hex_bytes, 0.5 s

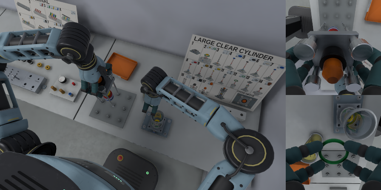R 14 706 250, 0 100 1, -35 1 -94, 29, tips 19 -22 109, 19 23 109, -19 23 109, -19 -22 109. L -177 540 268, 0 100 0, 35 0 94, 69, tips 18 42 131, 19 -43 131, -19 -43 131, -19 42 131. Base. Camera 886, -4 93 38, 100 5 0

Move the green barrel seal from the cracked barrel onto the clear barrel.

92A989919800800800E0B8008008008008008008008008008008008007FB7FD7FE80080080084B800800800800800800800800800800800800800800800
